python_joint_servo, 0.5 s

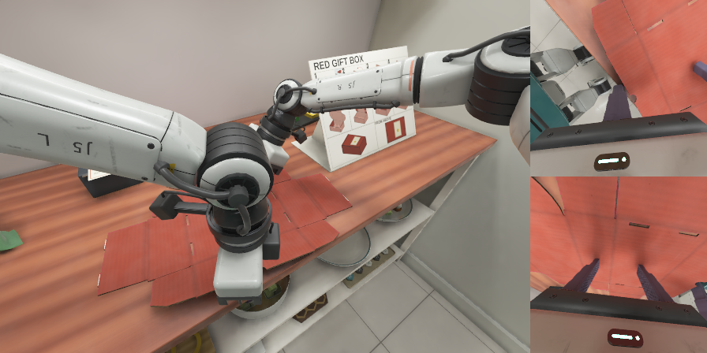R joints 109 28 -123 78 -35 56 -70, 532 -57 19, -6 53 -84, -99 -11 0, 89. L joints 122 2 -110 110 -63 64 -10, 308 -40 19, 1 0 -100, 96 -26 1, 0. Torso joints 256. Base. Camera 150 -24 395, 74 -21 -64, -28 -96 0
right.servo_j([1.911, 0.484, -2.149, 1.359, -0.613, 0.977, -1.214])
right.gripper.move(0.089)
left.servo_j([2.136, 0.039, -1.921, 1.919, -1.102, 1.119, -0.168])
left.gripper.move(0.000)
torso.move(0.256)
base.move(0.000, 0.000, 0.000)

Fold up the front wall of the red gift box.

right.servo_j([1.897, 0.480, -2.159, 1.370, -0.628, 0.955, -1.217])
right.gripper.move(0.090)
left.servo_j([2.143, 0.091, -1.879, 1.798, -1.042, 1.238, -0.310])
